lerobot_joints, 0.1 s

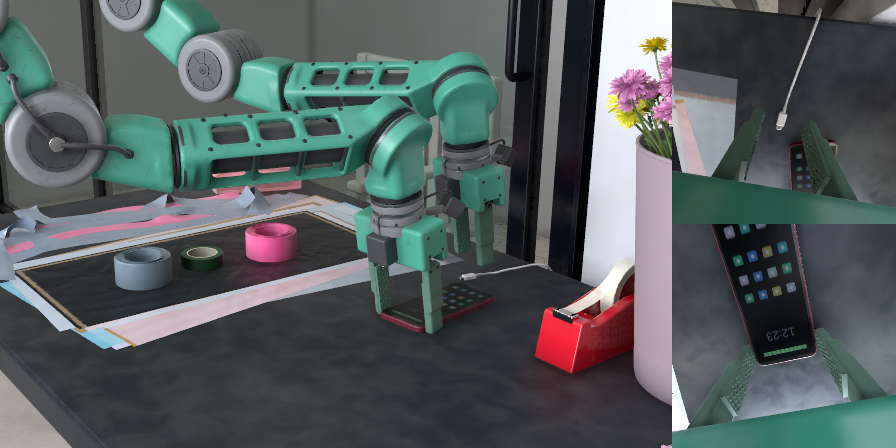R joints -21 -51 69 74 35 -99 3, 341 -85 9, 11 13 -99, 74 -67 0, 73. L joints -23 -26 67 54 138 110 17, 434 78 34, 12 7 -99, 50 -87 0, 46. Torso joints 279. Base. Camera 319 -1252 502, -6 95 -30, 100 6 0
{"right_j1.pos": -20.9, "right_j2.pos": -51.2, "right_j3.pos": 68.5, "right_j4.pos": 74.0, "right_j5.pos": 35.0, "right_j6.pos": -99.3, "right_j7.pos": 3.1, "right_grip.pos": 71, "left_j1.pos": -23.4, "left_j2.pos": -26.1, "left_j3.pos": 67.0, "left_j4.pos": 54.0, "left_j5.pos": 138.0, "left_j6.pos": 110.0, "left_j7.pos": 17.4, "left_grip.pos": 45, "t1.pos": 278.5, "forward.pos": 0.0, "left.pos": 0.0, "turn_left.pos": 0.0}

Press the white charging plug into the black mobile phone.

{"right_j1.pos": -20.9, "right_j2.pos": -51.2, "right_j3.pos": 68.5, "right_j4.pos": 74.0, "right_j5.pos": 35.1, "right_j6.pos": -99.3, "right_j7.pos": 3.1, "right_grip.pos": 61, "left_j1.pos": -23.4, "left_j2.pos": -25.7, "left_j3.pos": 66.1, "left_j4.pos": 53.8, "left_j5.pos": 138.6, "left_j6.pos": 108.8, "left_j7.pos": 18.1, "left_grip.pos": 27, "t1.pos": 278.5, "forward.pos": 0.0, "left.pos": 0.0, "turn_left.pos": 0.0}
